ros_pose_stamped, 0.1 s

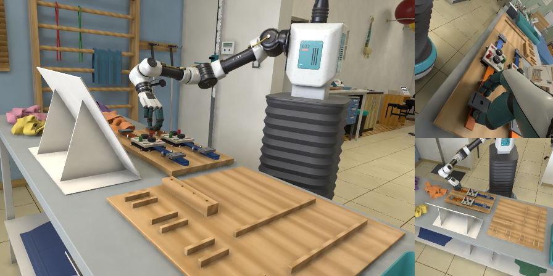R 416 -511 50, 2 0 -100, 34 94 1, 36, tips 15 21 124, 24 72 126, 7 72 126, -10 43 56, -22 42 51. Base. Camera 1361 285 315, -84 -48 -24, -51 86 7
pose: {position: {x: 0.4164, y: -0.5113, z: 0.0500}, orientation: {x: 0.171, y: 0.985, z: 0.001, w: 0.012}}
gripper: {position: 0.0364}
thumb: {thumb_x: 0.0146, thumb_y: 0.0206, thumb_z: 0.1244}
index: {index_x: 0.0237, index_y: 0.0715, index_z: 0.1256}
middle: {middle_x: 0.0066, middle_y: 0.0724, middle_z: 0.1259}
ring: {ring_x: -0.0101, ring_y: 0.0431, ring_z: 0.0557}
little: {little_x: -0.0219, little_y: 0.0419, little_z: 0.0506}
base: {forward: 0.0000, left: 0.0000, turn_left: 0.000}

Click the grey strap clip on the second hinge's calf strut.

pose: {position: {x: 0.4168, y: -0.5106, z: 0.0529}, orientation: {x: 0.171, y: 0.985, z: 0.001, w: 0.012}}
gripper: {position: 0.0368}
thumb: {thumb_x: 0.0148, thumb_y: 0.0202, thumb_z: 0.1244}
index: {index_x: 0.0237, index_y: 0.0718, index_z: 0.1258}
middle: {middle_x: 0.0066, middle_y: 0.0719, middle_z: 0.1258}
ring: {ring_x: -0.0102, ring_y: 0.0433, ring_z: 0.0556}
little: {little_x: -0.0215, little_y: 0.0419, little_z: 0.0505}
base: {forward: -0.0001, left: -0.0001, turn_left: 0.000}
